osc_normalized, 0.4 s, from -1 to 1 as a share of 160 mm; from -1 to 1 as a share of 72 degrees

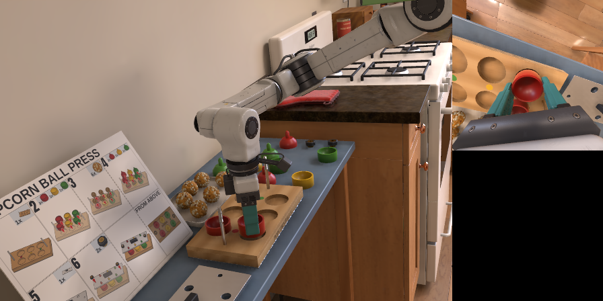R 716 204 63, 0 0 -100, -38 92 0, 58. Base. Camera 388 1077 598, 36 -86 -36, -93 -33 -14

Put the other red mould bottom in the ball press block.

[0.002, 0.000, -0.091, 0.000, 0.000, 0.000, -0.02, 0.000, 0.000, 0.000]
